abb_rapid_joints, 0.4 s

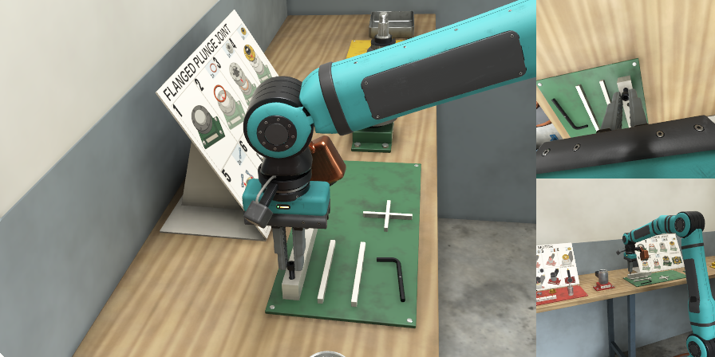R joints 1 9 99 0 72 94, 742 -12 867, 0 0 -100, 100 -9 0, 12. Camera 654 687 1427, 13 -85 -51, -99 -11 -8
MoveAbsJ [1.0,9.4,98.5,0.1,71.8,94.3], vmax, fine, tool0;
g_MoveTo 12.0;

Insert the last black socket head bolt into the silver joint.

MoveAbsJ [1.0,9.1,97.1,0.0,73.6,94.3], vmax, fine, tool0;
g_MoveTo 0.0;
